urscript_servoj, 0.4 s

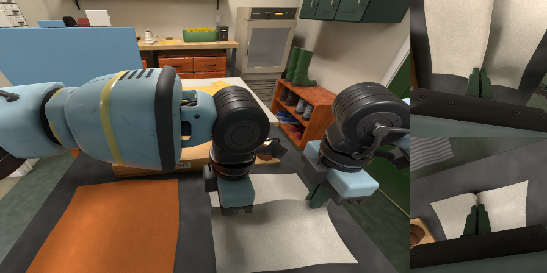R joints 140 58 -94 124 -81 94 -24, 440 -255 855, 1 -3 -100, -100 0 -1, 2. L joints 139 4 -93 95 102 -86 1, 440 -69 855, 1 -2 -100, -100 0 -1, 2. Torso joints 262. Base. Camera 246 -8 1178, 81 -7 -59, -9 -100 0
servoj([2.4387, 1.0075, -1.6385, 2.1607, -1.4081, 1.6332, -0.4178]) # right
rq_move(249) # right
servoj([2.4264, 0.0643, -1.6169, 1.6664, 1.7849, -1.4954, 0.0215]) # left
rq_move(249) # left
set_torso([0.262])
set_base([0.000, 0.000, 0.0000])

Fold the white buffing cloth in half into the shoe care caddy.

servoj([2.6121, 0.9637, -1.5515, 2.0960, -1.3022, 1.7137, -0.4162]) # right
rq_move(245) # right
servoj([2.5974, 0.0788, -1.5370, 1.6250, 1.8455, -1.6085, -0.0195]) # left
rq_move(245) # left
set_torso([0.260])
set_base([0.000, 0.000, 0.0004])
